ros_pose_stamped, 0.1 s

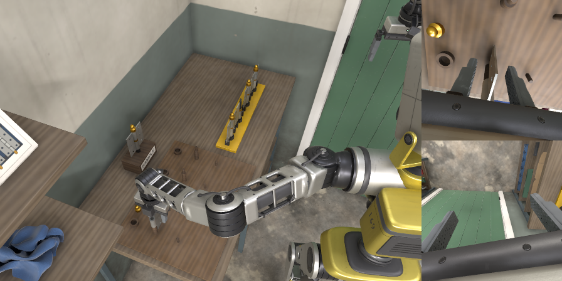R 403 -4 478, 0 0 -100, 0 100 0, 110. L 7 683 75, 0 0 -100, -28 -96 0, 44. Base. Camera -503 453 1082, 65 7 -76, 11 -99 0
right_pose: {position: {x: 0.4035, y: -0.0043, z: 0.4776}, orientation: {x: 0.000, y: 1.000, z: 0.000, w: 0.000}}
right_gripper: {position: 0.1100}
left_pose: {position: {x: 0.0068, y: 0.6831, z: 0.0752}, orientation: {x: 0.990, y: -0.140, z: 0.001, w: 0.001}}
left_gripper: {position: 0.0438}
base: {forward: 0.0000, left: 0.0000, turn_left: 0.000}

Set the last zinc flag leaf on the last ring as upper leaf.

right_pose: {position: {x: 0.4034, y: -0.0043, z: 0.4775}, orientation: {x: 0.000, y: 1.000, z: 0.000, w: 0.000}}
left_pose: {position: {x: 0.0068, y: 0.6831, z: 0.0762}, orientation: {x: 0.990, y: -0.140, z: 0.001, w: 0.000}}
left_gripper: {position: 0.0038}
